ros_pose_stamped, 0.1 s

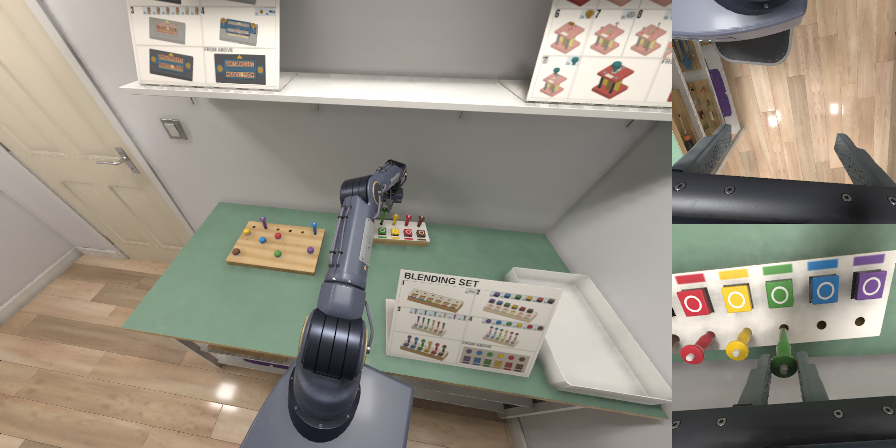R 93 -848 933, 4 -14 -99, 95 30 0, 26. L 278 208 1109, 0 0 -100, 0 100 0, 110. Base. Head -67 46. Camera 2 -77 1605, 27 -64 -72, -92 -39 0
right_pose: {position: {x: 0.0927, y: -0.8477, z: 0.9330}, orientation: {x: 0.589, y: 0.805, z: -0.045, w: 0.058}}
right_gripper: {position: 0.0264}
left_pose: {position: {x: 0.2779, y: 0.2084, z: 1.1091}, orientation: {x: 0.000, y: -1.000, z: 0.000, w: 0.001}}
left_gripper: {position: 0.1100}
base: {forward: 0.0000, left: 0.0000, turn_left: 0.000}
head: {pan: -1.171, tilt: 0.797}

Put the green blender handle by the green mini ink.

right_pose: {position: {x: 0.0936, y: -0.8475, z: 0.9300}, orientation: {x: 0.589, y: 0.805, z: -0.039, w: 0.056}}
right_gripper: {position: 0.0163}
left_pose: {position: {x: 0.2780, y: 0.2085, z: 1.1091}, orientation: {x: 0.000, y: -1.000, z: 0.000, w: 0.000}}
head: {pan: -1.169, tilt: 0.797}
